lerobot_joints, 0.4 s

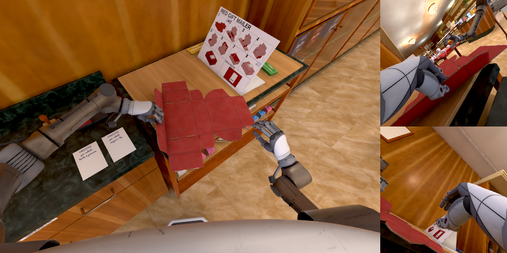R joints -17 34 -21 94 13 47 13, 486 -320 102, 86 43 -27, 24 12 96, 30, tips 15 27 134, 25 74 136, 7 74 136, -11 74 131. L joints 37 38 -44 83 112 -57 -77, 599 90 60, 2 -45 -90, 6 89 -44, 0, tips 17 -42 133, 25 -56 135, 8 -54 135, -10 -53 131. Torso joints 914. Base. Head -6 56. Camera 124 -8 712, 55 -5 -83, -10 -100 0
{"right_j1.pos": -17.1, "right_j2.pos": 33.8, "right_j3.pos": -20.7, "right_j4.pos": 93.8, "right_j5.pos": 12.9, "right_j6.pos": 46.6, "right_j7.pos": 13.4, "right_grip.pos": 29, "right_thumb_x.pos": 14.7, "right_thumb_y.pos": 27.2, "right_thumb_z.pos": 134.2, "right_index_x.pos": 24.7, "right_index_y.pos": 74.0, "right_index_z.pos": 135.5, "right_middle_x.pos": 6.7, "right_middle_y.pos": 73.6, "right_middle_z.pos": 135.6, "right_ring_x.pos": -11.2, "right_ring_y.pos": 74.4, "right_ring_z.pos": 131.3, "left_j1.pos": 36.8, "left_j2.pos": 38.1, "left_j3.pos": -43.5, "left_j4.pos": 82.8, "left_j5.pos": 111.7, "left_j6.pos": -56.6, "left_j7.pos": -77.0, "left_grip.pos": 0, "left_thumb_x.pos": 17.3, "left_thumb_y.pos": -42.4, "left_thumb_z.pos": 133.4, "left_index_x.pos": 25.5, "left_index_y.pos": -55.9, "left_index_z.pos": 135.1, "left_middle_x.pos": 8.3, "left_middle_y.pos": -54.4, "left_middle_z.pos": 134.9, "left_ring_x.pos": -10.4, "left_ring_y.pos": -52.5, "left_ring_z.pos": 131.1, "t1.pos": 913.5, "forward.pos": 0.0, "left.pos": 0.0, "turn_left.pos": 0.0, "pan.pos": -5.6, "tilt.pos": 56.1}

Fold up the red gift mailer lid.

{"right_j1.pos": -3.8, "right_j2.pos": 23.8, "right_j3.pos": -26.6, "right_j4.pos": 58.0, "right_j5.pos": 15.8, "right_j6.pos": 80.8, "right_j7.pos": 10.0, "right_grip.pos": 29, "right_thumb_x.pos": 14.3, "right_thumb_y.pos": 26.4, "right_thumb_z.pos": 134.0, "right_index_x.pos": 24.5, "right_index_y.pos": 74.6, "right_index_z.pos": 135.4, "right_middle_x.pos": 6.6, "right_middle_y.pos": 73.6, "right_middle_z.pos": 135.6, "right_ring_x.pos": -11.2, "right_ring_y.pos": 74.4, "right_ring_z.pos": 131.3, "left_j1.pos": 36.7, "left_j2.pos": 38.1, "left_j3.pos": -43.6, "left_j4.pos": 83.0, "left_j5.pos": 111.7, "left_j6.pos": -56.5, "left_j7.pos": -76.9, "left_grip.pos": 0, "left_thumb_x.pos": 22.3, "left_thumb_y.pos": -82.4, "left_thumb_z.pos": 110.4, "left_index_x.pos": 19.8, "left_index_y.pos": -32.2, "left_index_z.pos": 122.1, "left_middle_x.pos": 5.4, "left_middle_y.pos": -41.1, "left_middle_z.pos": 126.9, "left_ring_x.pos": -10.5, "left_ring_y.pos": -46.5, "left_ring_z.pos": 128.1, "t1.pos": 913.6, "forward.pos": 0.0, "left.pos": 0.0, "turn_left.pos": 0.0, "pan.pos": -5.6, "tilt.pos": 56.1}
